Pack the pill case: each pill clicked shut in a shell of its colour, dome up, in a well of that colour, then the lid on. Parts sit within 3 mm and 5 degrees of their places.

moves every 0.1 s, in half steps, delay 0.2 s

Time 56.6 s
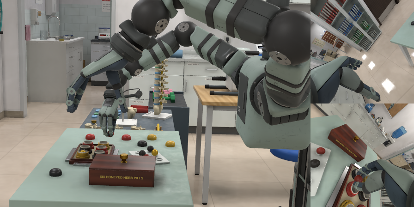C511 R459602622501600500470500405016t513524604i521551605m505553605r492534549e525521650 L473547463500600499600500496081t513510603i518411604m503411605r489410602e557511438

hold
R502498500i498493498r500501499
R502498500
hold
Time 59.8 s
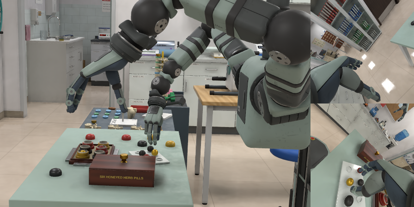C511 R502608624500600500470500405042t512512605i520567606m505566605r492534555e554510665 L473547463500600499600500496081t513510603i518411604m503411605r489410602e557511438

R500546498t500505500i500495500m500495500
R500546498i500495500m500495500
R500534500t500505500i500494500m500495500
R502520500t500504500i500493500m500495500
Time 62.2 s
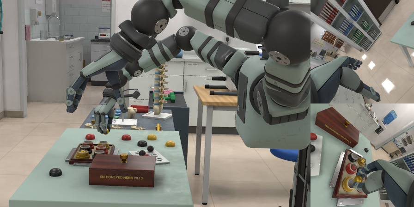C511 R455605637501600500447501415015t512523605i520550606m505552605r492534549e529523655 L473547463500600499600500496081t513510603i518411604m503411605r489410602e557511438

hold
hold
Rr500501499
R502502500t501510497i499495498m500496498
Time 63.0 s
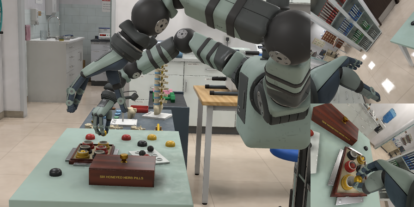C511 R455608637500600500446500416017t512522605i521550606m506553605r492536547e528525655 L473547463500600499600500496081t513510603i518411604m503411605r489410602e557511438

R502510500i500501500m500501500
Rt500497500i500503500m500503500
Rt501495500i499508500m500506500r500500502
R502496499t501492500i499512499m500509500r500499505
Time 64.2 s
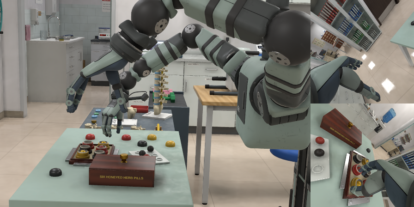C511 R469605636500600500443500418042t513512605i520567605m506567605r492533555e543516663 L473547463500600499600500496081t513510603i518411604m503411605r489410602e557511438

R596500495500508498500
R590502493500508498500e574496526
R567510494498506500500e553506519
R542516496498504500500e526508511
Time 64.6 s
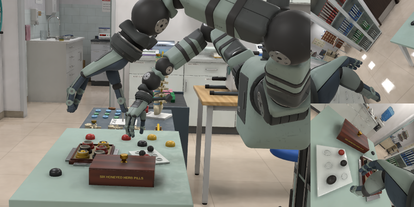C511 R490605635500600501438500422042t513512605i520567605m506567605r492533555e560514669 L473547463500600499600500496081t513510603i518411604m503411605r489410602e557511438

R521512499
R506504499
hold
hold
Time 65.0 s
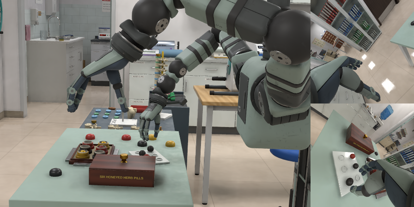C511 R498608635500600500436500423042t513512605i520567605m506567605r492533555e564515670 L473547463500600499600500496081t513510603i518411604m503411605r489410602e557511438

hold
R502522499t500504500i500497500m500496500
R500544498t500505500i500495500m500495500
R498544500t500505500m500495500
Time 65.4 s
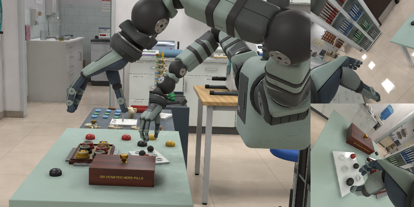C511 R498608635500600500436500423042t513512605i520567605m506567605r492533555e563516671 L473547463500600499600500496081t513510603i518411604m503411605r489410602e557511438

R500532500t500505500i500495500m500495500
R502520500t500505500i500495500m500495500
R502510499t500505500i500495500m500495500
Rt500505500i500495500m500495500
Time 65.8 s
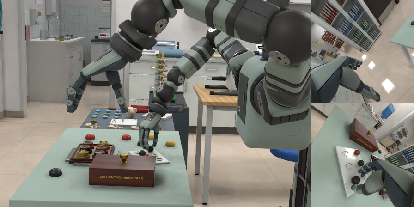C511 R497617635501600500436500423030t513518605i520561605m506560605r492533555e559521672 L473547463500600499600500496081t513510603i518411604m503411605r489410602e557511438

Rt500506500i500495500m500495500
Rt500505500i500495500m500495500
R502496500t500501500i500495500m500494500
R502480500t500504499i500499500m500499500
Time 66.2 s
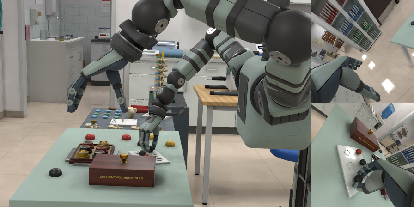C511 R497618634500600500436500423019t513523605i520555605m506555606r492533555e559521672 L473547463500600499600500496081t513510603i518411604m503411605r489410602e557511438

R496460499t500509497i500498499m500498498r500500499
R473442493t501515496i500497499m499497498r500500497
R445436489i499495498m499494497
R423450487i499494498
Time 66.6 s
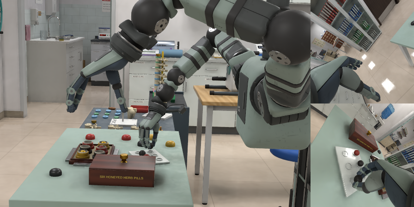C511 R496612634500600500436500423017t513524605i520554606m506554606r492533555e560516670 L473547463500600499600500496081t513510603i518411604m503411605r489410602e557511438

R407466484502500500500i499493498m500493497r500500498
R399480482r500500498
R401488482r500500498
R401492482
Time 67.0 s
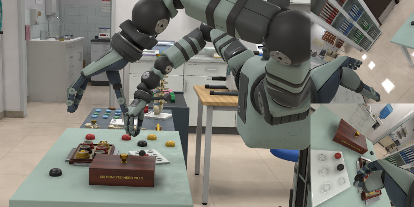C511 R478602631500600500436501423015t513526605i520554605m505554605r492534552e546513662 L473547463500600499600500496081t513510603i518411604m503411605r489410602e557511438

R402496480r500500498
R402500480
R405504483
R429512487r500501498
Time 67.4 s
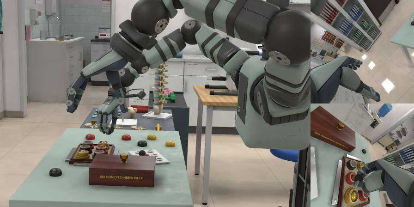C511 R455601626500600500436500423015t513525605i520554605m505554605r492534550e529519652 L473547463500600499600500496081t513510603i518411604m503411605r489410602e557511438

R459518492
R482512498
R496504501
Rr500501499
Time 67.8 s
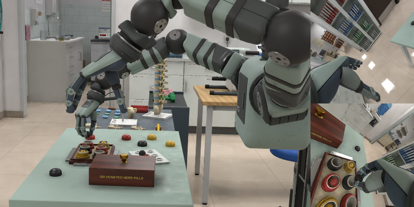C511 R441605623500600500436500423015t513525605i520554605m505554605r492534548e520526646 L473547463500600499600500496081t513510603i518411604m503411605r489410602e557511438

hold
hold
R501518502t500506499i499497499m500497499
R501534502t500499500i500499500m500499500r500499501
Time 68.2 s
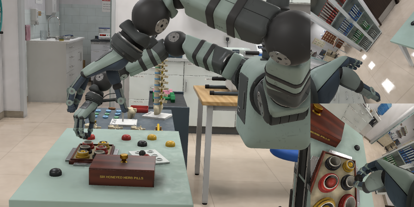C511 R441605623500600500436500423015t513525605i520554605m505554605r492535547e520526646 L473547463500600499600500496081t513510603i518411604m503411605r489410602e557511438

R502530500i500501500m500501500
R502518500
R504510501t500500499i500502500m500502500
R502504500t500499500
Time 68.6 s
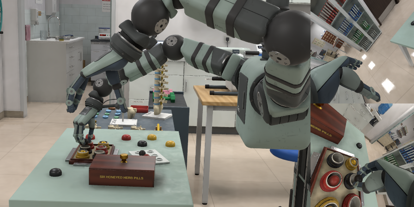C511 R441611624500600500436500423019t513523605i520555605m505555605r492534548e519530646 L473547463500600499600500496081t513510603i518411604m503411605r489410602e557511438

Rt500495500i500505500m500505500
R502496499t500492500i500508500m500508500r500500504
R506480499t500490500i500510500m500510500r500499505
R515464499r500499505
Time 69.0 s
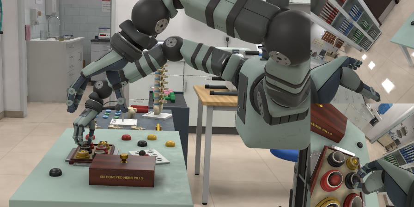C511 R441612623500600500436500423027t513520605i520559605m505559605r492534548e519530645 L473547463500600499600500496081t513510603i518411604m503411605r489410602e557511438

R542464498r500500504
R575474496r500500503e548454539
R598486495
R607494493
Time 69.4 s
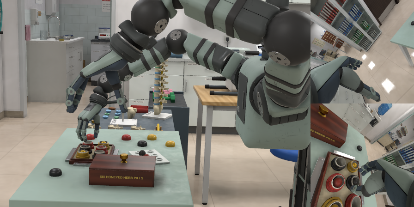C511 R449605623500600500436500423041t513513605i520566605m505566605r492534554e526521650 L473547463500600499600500496081t513510603i518411604m503411605r489410602e557511438

R609498492
R607498491
R607500491
R603504492e567498537
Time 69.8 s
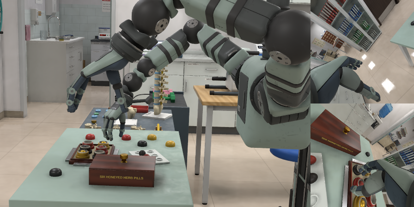C511 R473604621499600500436500423042t513512605i520566605m505567605r492534555e541514660 L473547463500600499600500496081t513510603i518411604m503411605r489410602e557511438

R580512493
R550518496
R525514498
hold
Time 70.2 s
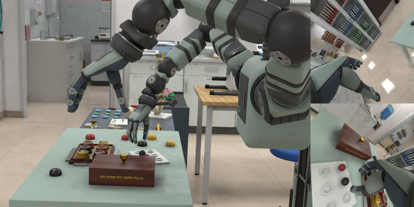C511 R490607620499600500436500423042t513512605i520566605m505567605r492534555e552514666 L473547463499600499600500496081t513510603i518411604m503411605r489410602e557511438

hold
hold
R504498501
hold
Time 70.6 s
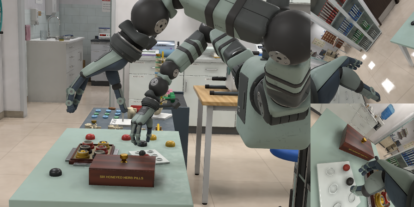C511 R491608620500600500436500423042t513512605i520566605m505567605r492534555e553514666 L473547463500600499600500496081t513510603i518411604m503411605r489410602e557511438

R502504500t500502500i499498500m500498500
R500522498t500506500i499495500m500495500
R499540498i500495500m500495500
R500542498t500505500i500495500m500495500
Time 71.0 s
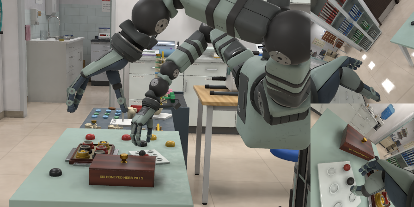C511 R491610620500600501436500423038t513514605i520565606m505565605r492534555e551515667 L473547463500600499600500496081t513510603i518411604m503411605r489410602e557511438

R502534500t500505500i500495500m500495500
R502520500t500504500i500494500m500495500
R502508500t500504500i500494500m500494500
R502502499t500505500i500494500m500494500
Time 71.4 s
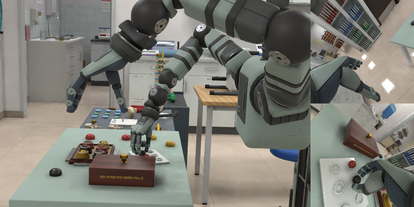C511 R490618620500600501436500423026t513520605i520558606m505558606r492534555e547519667 L473547463500600499600500496081t513510603i518411604m503411605r489410602e557511438

Rt500505500i500494500m500494500
Rt500505500i500494500m500494500
R502496500t500503499i500498499m500499499
R502478500t500508497i499497498m500498498
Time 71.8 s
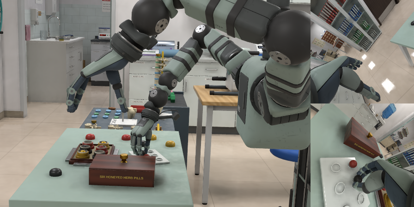C511 R490618619500600500436500423017t513522605i520553606m505553606r492534555e547520667 L473547463500600499600500496081t513510603i518411604m503411605r489410602e557511438

R494458499t501512496i499496498m500496497r500500498
R469442492t501513496i499494498m500495498
R442436484r500500497
R417450478t501511497m500494498
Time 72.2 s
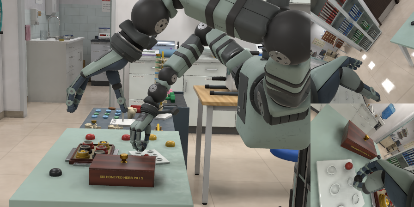C511 R487610619500600500436500423016t513524604i520553605m505553605r492534554e548515665 L473547463500600499600500496081t513510603i518411604m503411605r489410602e557511438

R403472474r500500498
R398486471
R404494472r500500498
R429506479
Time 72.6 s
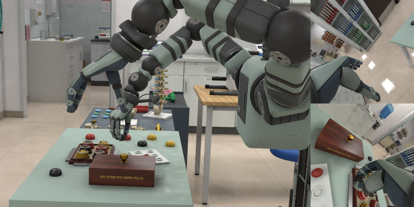C511 R467602613500600500436500423016t513524604i520553605m506553605r492534551e535513654 L473547463500600499600500496081t513510603i518411604m503411605r489410602e557511438

R456516487
R479512495r500500498
hold
R502500500
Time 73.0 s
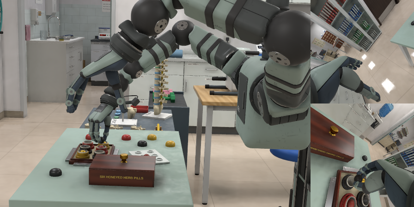C511 R455605609500600500436500423016t513524604i520553605m506553605r492534550e526517648 L473547463500600499600500496081t513510603i518411604m503411605r489410602e557511438

hold
Rr500501499
hold
R501502502t501508498i499495499m499496498
R501518502t500503500i500498500m500499500
R502532500t500499500i500501500m500501500r500499501
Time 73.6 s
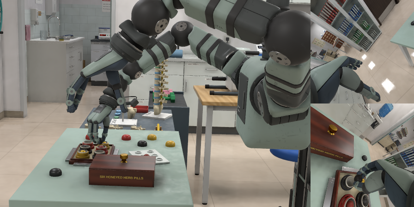C511 R455605609500600500436500423016t513524604i520553605m506553605r492534548e526517648 L473547463500600499600500496081t513510603i518411604m503411605r489410602e557511438

R502530500
R502520500i500501500m500501500
R504510501t500499500i500501500m500501500
R502504500t500497500i500503500m500503500
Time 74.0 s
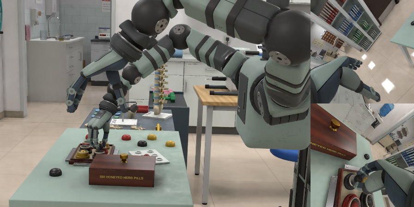C511 R455611609500600500436500423019t513522604i521554605m505554605r492534548e524521647 L473547463500600499600500496081t513510603i518411604m503411605r489410602e557511438

R502500500t500493500i500508500m500509500r500500502
R502496500t500490500i500511500m500511500r500500504
R506480501m500509500r500500505e507494506
R514464501r500500504e516482510
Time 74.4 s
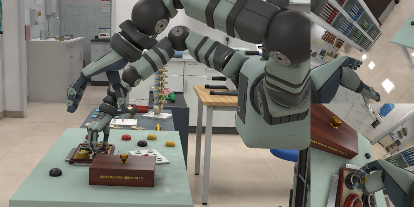C511 R455612609500600500436500423028t513518604i521559606m505560605r492533549e523521647 L473547463500600499600500496081t513510603i518411604m503411605r489410602e557511438

R545464501i499502500r500500503e534470521
R579474499e548468530
R599486499e558472539
R609496500e562480542
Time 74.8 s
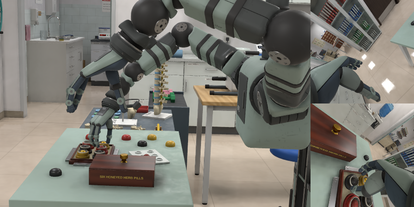C511 R461606609500600500436500423041t513512604i520566606m505566605r492533554e531515652 L473547463500600499600500496081t513510603i518411604m503411605r489410602e557511438

R611500500e564488540
R605502499e563494538
R581508499r500500501
R554516499
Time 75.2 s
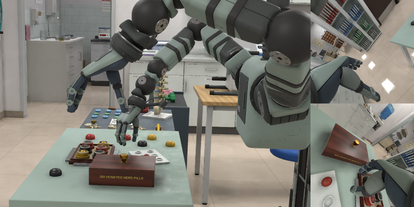C511 R485605609499600500436500423042t513512604i520566606m505566605r492533555e546512662 L473547463500600499600500496081t513510603i518411604m503411605r489410602e557511438

R529514499
hold
hold
hold
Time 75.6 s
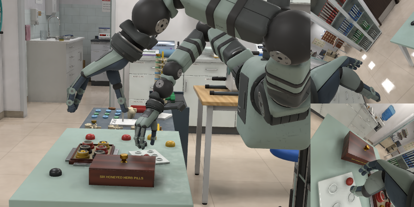C511 R495608609500600500436500423042t513512604i520566606m505566605r492533556e549513664 L473547463500600499600500496081t513510603i518411604m503411605r489410602e557511438

hold
R500522500t500504500i500496500m500496500
R499544498t500505500i500495500m500495500
R499544498t500505500i500494500m500495500
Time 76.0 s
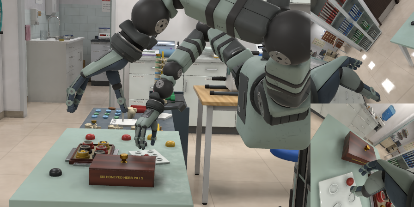C511 R495610609500600500436500423041t513512604i520566606m505566605r492533556e548514664 L473547463500600499600500496081t513510603i518411604m503411605r489410602e557511438

R500534500t500504500i500494500m500494500
R502520500t500504500i500494500m500494500
R504508501t500504500i500494500m500494500
R502502500t500504500i500494500m500494500
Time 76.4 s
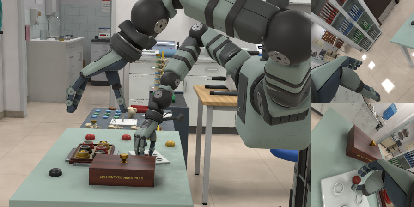C511 R494618609500600500436500423028t513518604i520558606m505558606r492533556e543519664 L473547463500600499600500496081t513510603i518411604m503411605r489410602e557511438

Rt500504500i500494500m500494500
R502500500t500504500i500494500m500494500
R502496500t499500500m500494500
R501478502t500503499i500497499m500499499
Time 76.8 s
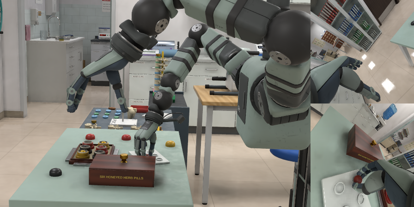C511 R494618608500600500436500423018t513521605i520552606m505552606r492533556e543519664 L473547463500600499600500496081t513510603i518411604m503411605r489410602e557511438

R495458505t500508498i499496498m500498498r500501499
R473442516500506500500t501514497i499496498m500497498r500500497
R447436530500512500500i499495498m499495498
R426450540500520500500t501513497i499494498
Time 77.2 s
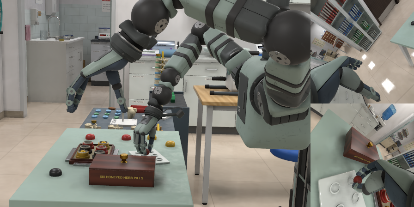C511 R491610610500600500435500424017t513521604i520551605m506551605r492534555e546514663 L473547463500600499600500496081t513510603i518411604m503411605r489410602e557511438

R412468547500526500500i499493498m499494497r500500498e481496487
R407482551500528500500r500500498e467506484
R407490553500526500500r500500498e460510480
R407494551502526500500e454516476
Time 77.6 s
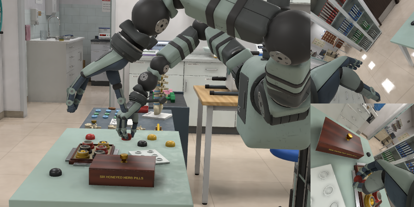C511 R473602620500600500422500437015t513522604i520550606m505551605r492534552e543512660 L473547463500600499600500496081t513510603i518411604m503411605r489410602e557511438

R407496551502528500500m500495498r500500498
R407500551500528500500
R412504550500526502500
R433512537501522502500r500501498
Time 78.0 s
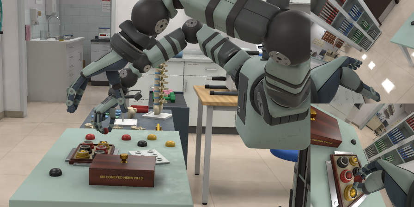C511 R452601631501600500411501454015t513522604i520550606m505551605r492534550e533516655 L473547463500600499600500496081t513510603i518411604m503411605r489410602e557511438

R459520525501516502500
R483514512
R497504505
Rr500501499
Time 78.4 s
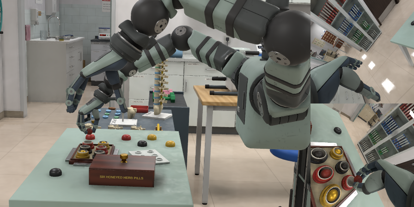C511 R441605637500600500406500465015t513522604i520550606m505551605r492534548e526522651 L473547463500600499600500496081t513510603i518411604m503411605r489410602e557511438

hold
hold
R500518498t501509498i499495499m500496499
R499534496t500503500i500498500m500499500
R499530496t500499500i500501500m500500499
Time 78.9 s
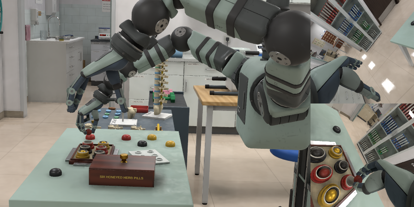C511 R441605637500600500406500465015t513522604i520550606m505551605r492535547e526523651 L473547463500600499600500496081t513510603i518411604m503411605r489410602e557511438

R502520499m500500499
R504510501500502500500t500499500m500501500
Ri500501500m500501500
R502500500t500497500i500503500m500504500
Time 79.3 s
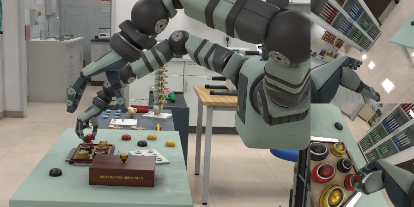C511 R441612637500600500406500465019t513520605i520552606m505552605r492535547e524526651 L473547463500600499600500496081t513510603i518411604m503411605r489410602e557511438

R502496500t500494500i500509500m500509500r500499503
R502480500t500492499i500512499m500511500r500499504
R510466502t500490499i500513499m500512500r500499506
R538468513t500489500i500512500m501512500r500499505
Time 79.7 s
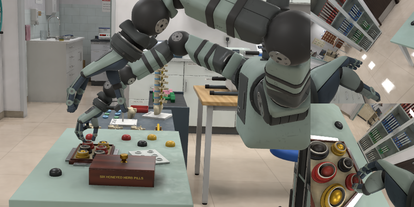C511 R441611637500600500406500466028t513517605i520557606m505558605r492535548e524525651 L473547463500600499600500496081t513510603i518411604m503411605r489410602e557511438

R567478522t500492500i500509500r500499504
R586488529t500496500
R597494532t500501500m500502500e577486556
R599498532t500501500
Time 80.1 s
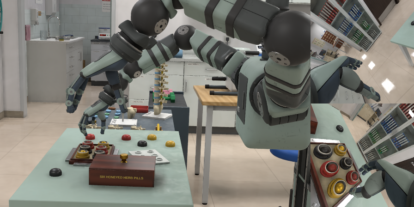C511 R450605640500600500406500466052t512506604i520571605m505571605r492533554e535518658 L473547463500600499600500496081t513510603i518411604m503411605r489410602e557511438

R599500532
R597500532
R598498530
R594498529498498500500e587500523
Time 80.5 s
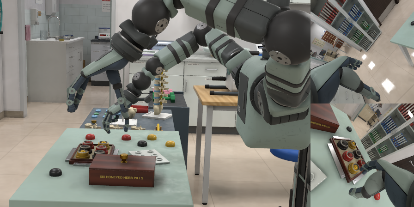C511 R472605648500600500406500466053t512506604i520572605m505572605r492533555e555518669 L473547463500600499600500496081t513510603i518411604m503411605r489410602e557511438

R590500526e549448485
R593500531e511404447
R597496534500502498500e494408439
R597498534e495438452
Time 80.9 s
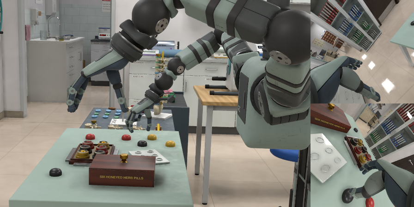C511 R492605654499600500406499465053t512506604i520572605m505572605r492533555e567508667 L473547464500600499600500496081t513510603i518411604m503411605r489410602e557511438

R593504533e495464468
R574516526e487488486
R547524518e478504499
R523520508e477508503
